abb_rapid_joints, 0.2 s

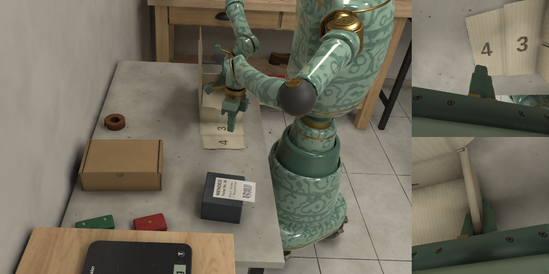R joints 84 24 -118 121 58 -94 139, 414 -77 22, 52 3 -86, 6 -100 0, 9. L joints 84 61 -99 127 100 -99 79, 370 274 76, 1 10 -100, -34 -94 -10, 0. Torso joints 319. Base. Camera 475 1361 911, -2 -78 -63, -100 -1 5
T_ROB_R: MoveAbsJ [84.1,23.8,-117.9,120.5,57.7,-93.8,138.8], vmax, fine, tool0;
T_ROB_R: g_MoveTo 9.1;
T_ROB_L: MoveAbsJ [84.4,61.4,-98.9,126.9,99.9,-99.2,79.1], vmax, fine, tool0;
T_ROB_L: g_MoveTo 0.0;
Set_torso [319.2];
Set_base [0.0,0.0,0.0];

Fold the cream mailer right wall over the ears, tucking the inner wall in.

T_ROB_R: MoveAbsJ [82.6,23.5,-118.9,119.6,54.1,-94.6,140.3], vmax, fine, tool0;
T_ROB_R: g_MoveTo 6.1;
T_ROB_L: MoveAbsJ [83.2,63.6,-99.7,124.3,98.0,-98.0,89.1], vmax, fine, tool0;
Set_base [-0.1,0.1,0.0];
